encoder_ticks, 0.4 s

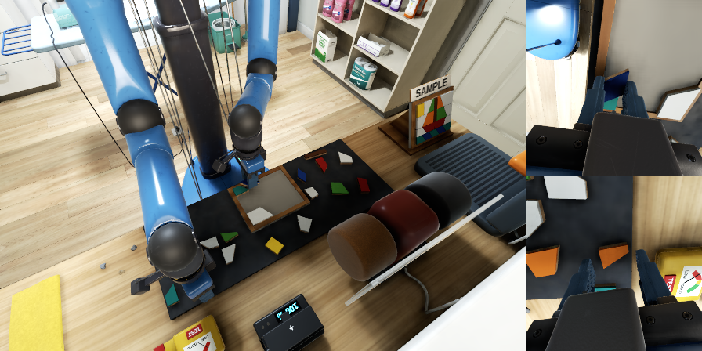R joints 5 34 62 0 -96 -102, 631 -260 833, 0 0 -100, 99 12 0, 53. L joints -35 12 97 0 -109 126, 427 -30 840, 0 0 -100, 100 1 0, 25. Torso joints 678. Base. Camera 836 -210 1449, -53 29 -80, 48 88 0
2100,2434,2750,2047,960,891,53,1647,2186,3149,2049,809,3478,25,678,0,0,2048

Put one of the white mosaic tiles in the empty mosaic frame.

2100,2436,2721,2047,988,885,53,1646,2184,3135,2049,826,3479,20,678,0,0,2048
